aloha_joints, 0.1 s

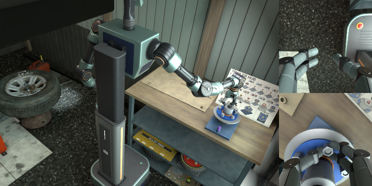R joints 26 41 59 36 -90 28, 496 -575 975, 1 0 -100, 66 -75 1, 7, tips 0 -10 144, 12 16 146, -12 11 146. L joints -32 8 73 0 -41 90, 105 329 660, -2 12 -99, -8 -99 -12, 30, tips 0 24 145, 12 -23 147, -12 -23 147. Torso joints 886. Base. Camera -906 -781 2028, 64 45 -62, 61 -79 6
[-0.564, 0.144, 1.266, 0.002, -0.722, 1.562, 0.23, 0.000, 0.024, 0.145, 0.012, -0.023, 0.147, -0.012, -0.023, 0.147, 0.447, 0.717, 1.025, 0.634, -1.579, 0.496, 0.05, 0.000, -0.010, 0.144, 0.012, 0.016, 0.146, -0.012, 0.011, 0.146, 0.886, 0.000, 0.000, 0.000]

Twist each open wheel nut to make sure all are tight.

[-0.563, 0.145, 1.264, 0.003, -0.722, 1.562, 0.24, 0.000, 0.024, 0.146, 0.012, -0.023, 0.147, -0.012, -0.023, 0.147, 0.456, 0.712, 1.017, 0.627, -1.593, 0.511, 0.00, 0.000, 0.021, 0.123, 0.012, -0.013, 0.132, -0.012, -0.015, 0.131, 0.886, 0.000, 0.000, 0.000]
